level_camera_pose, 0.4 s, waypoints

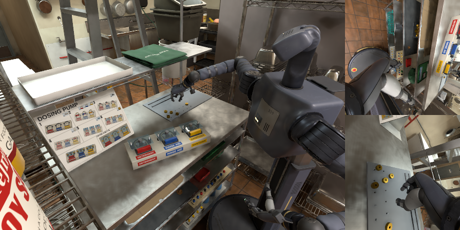R 19 683 1206, -3 95 32, -100 -1 -6, 14, tips 15 27 125, 15 67 126, 6 44 74, -10 40 66, -21 39 59. L 333 719 492, -4 5 100, 51 -86 7, 96, tips 15 12 123, 21 -106 124, 4 -106 125, -13 -107 122, -28 -104 102. Base. Camera 771, -1 56 83, 100 1 0
R505671552497595532400499494014t500500500i500500500m500500500r500500500l500500500 L583680373496505600551414507096t500500500i500500500m500500500r500500500l500500500 B500500500

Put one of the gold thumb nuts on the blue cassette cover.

R511675587494589545401499489015t500499500i500501500r500500501
